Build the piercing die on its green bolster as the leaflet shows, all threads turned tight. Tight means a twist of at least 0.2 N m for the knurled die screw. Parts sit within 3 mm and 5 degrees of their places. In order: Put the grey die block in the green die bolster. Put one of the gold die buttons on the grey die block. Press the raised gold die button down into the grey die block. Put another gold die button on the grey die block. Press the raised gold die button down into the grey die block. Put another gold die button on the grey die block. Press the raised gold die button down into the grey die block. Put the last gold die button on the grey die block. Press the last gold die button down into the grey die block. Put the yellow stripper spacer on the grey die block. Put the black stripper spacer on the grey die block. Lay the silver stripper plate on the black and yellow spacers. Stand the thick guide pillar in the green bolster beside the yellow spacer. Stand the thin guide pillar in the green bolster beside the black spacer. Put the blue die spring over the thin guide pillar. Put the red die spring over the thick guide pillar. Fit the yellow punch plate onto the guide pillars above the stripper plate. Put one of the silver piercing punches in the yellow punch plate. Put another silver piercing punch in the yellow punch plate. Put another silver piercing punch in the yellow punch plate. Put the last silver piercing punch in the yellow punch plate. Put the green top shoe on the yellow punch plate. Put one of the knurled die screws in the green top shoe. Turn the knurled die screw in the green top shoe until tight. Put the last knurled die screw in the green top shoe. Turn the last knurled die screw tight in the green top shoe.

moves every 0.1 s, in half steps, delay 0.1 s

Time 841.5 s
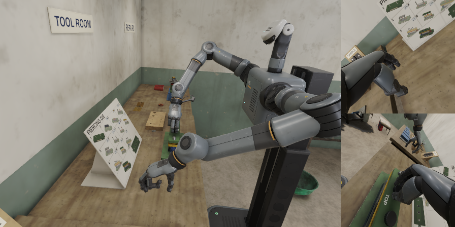C523 R514624496498600500482499402020t517528623i525564624m506566624r487542558e560525577 L496632394500600501600500495065t517494623i527413625m506413625r487460566e595542363

Rt502508498i500497499m500495498
Rt501506499i500498500m500496499
R500498500500496500500t500502500i500499500m500499500
R500498500500484500500t500499500i500501500m500501500
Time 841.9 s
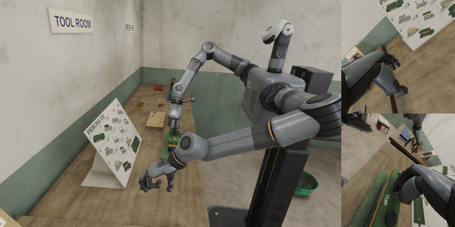C523 R514624496497600500482499402020t517529623i525564624m506566624r487542558e560525578 L496633394500600501600500495065t517494623i527413625m506413625r487460566e595542363

R500500500500448500500t500498500i500502500m500502500
R500500500503414500500t500498500i500502500m500502500
R497500503503396500500t500498500i500503500m500503500
R499500501503392500500m500502500
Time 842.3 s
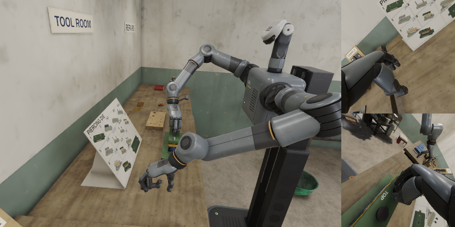C523 R514624497497600500517500401024t517526624i525566624m506568625r487542558e557530575 L496632395500600500600500495065t517494623i527413625m506413625r487460566e595542363

R499502501503392500500t500498500r500499502
R499500501504392499500i500502500r500499505e465524410
R499500501504394499500r500499505
R499498499504394501500r500499505
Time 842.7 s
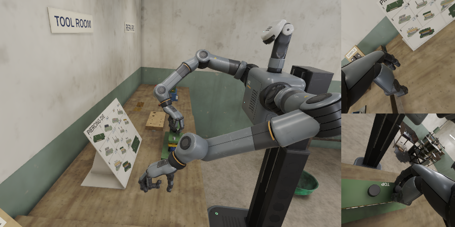C523 R513624497498600499587502451028t517524624i525568624m506570625r487541561e549537560 L496632394500600500600500495065t517494623i527413625m506413625r487460566e595542363

R499500499504392501500r500499504
R497498500504392501500r500499503
R497500500506394500500r500500502e502490426
R499500499506392500500
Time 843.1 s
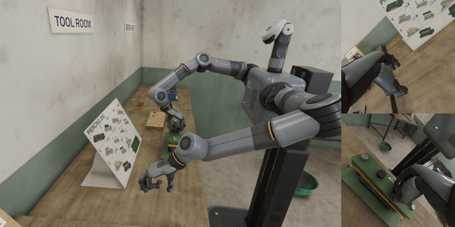C523 R513624497498600499596503527029t517524624i526569624m506570625r487540566e546539543 L496633394500600500600500495065t517494623i527413625m506413625r487460566e595542363

R499500499504392501500
R499498499504392501500
R499498499504394501500e518450470
R500498497503394500500
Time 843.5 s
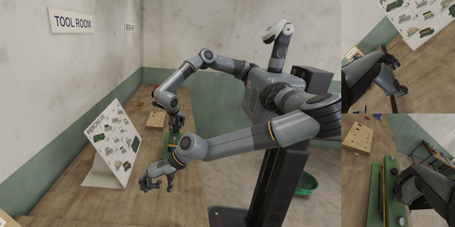C523 R512624497498600499556502583029t517524624i526569624m506570625r487540566e548533533 L496633394500600501600500495065t517494623i527413625m506413625r487460566e595542363

R500498497503392500500
R501498499504400501500
R503500500503440500500
R500500500501480499500
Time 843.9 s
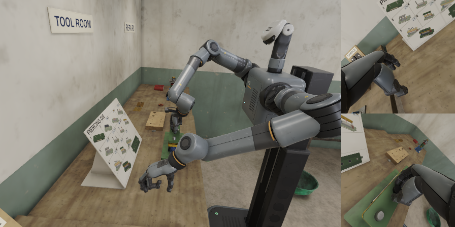C523 R512624497498600500482500598029t517524624i526569624m506570625r487540566e552522531 L496633394500600501600500495065t517494623i527413625m506413625r487460566e595542363

R497500500500498500500
hold
Rt500503500i500498500m500497500
R501500501500504500500t500505500i500496500m500495500
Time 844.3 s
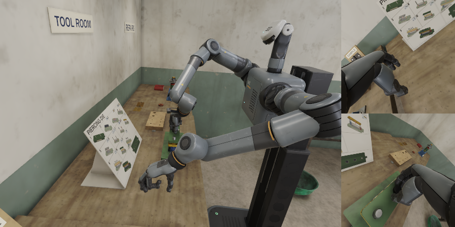C523 R512624496498600500473499596029t517524624i526569624m506570625r487540566e553521531 L496633394500600501600500495065t517494623i527413625m506413625r487460566e595542363

R501500501500506500500
R501500501500506500500t500503499i500499500m500499499
R501500501500514500500t500508498i500498500m500497499r500500498
R500500503499548501500t501514496i500496499m500495498r500500497
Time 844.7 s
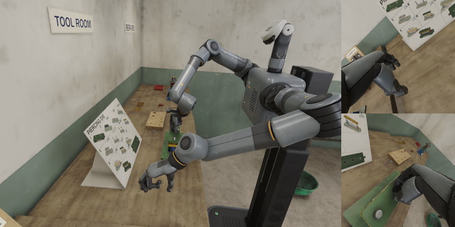C523 R512624497498600500476499597022t517527624i525566624m506566625r487540566e552521531 L496633394500600501600500495065t517494623i527413625m506413625r487460566e595542363

R499500504497584500500t501515496i500495499m500494498e484540490
R499500504497604500500t502516496i500494499m500493498r500500497
R500500506497608500500r500500497
R501500504497608500500t502514496i500495498
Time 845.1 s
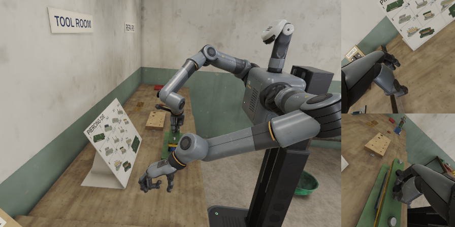C523 R512624497497600500537501593019t517529623i525565624m506565624r487541563e550528530 L496633394500600501600500495065t517494623i527413625m506413625r487460566e595542363

R503500506497606500500t502511497i500496499m500495498r500500497
R503500506497606500500t502508498i500498499m500496499
R503500503497608500500t502507499i500499500m500497499r500501497e492522551
R503500503497608500500
